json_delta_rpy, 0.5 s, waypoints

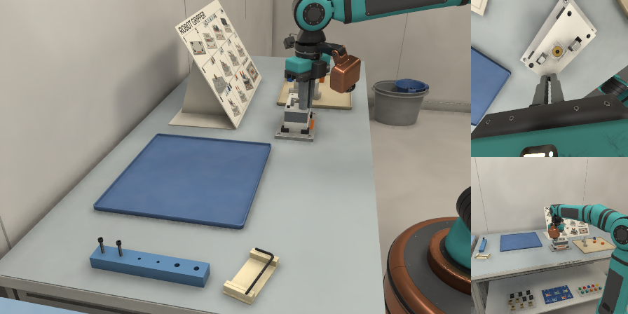R 549 215 88, 0 0 -100, -41 -91 0, 7. Camera 254 1189 495, 39 -78 -48, -90 -44 -2

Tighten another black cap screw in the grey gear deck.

{"arm": {"position": {"x": 0.1, "y": 0.1, "z": -0.1}, "rotation": {"roll": 0.2, "pitch": 0.0, "yaw": -68.2}, "grip": 0.00}}
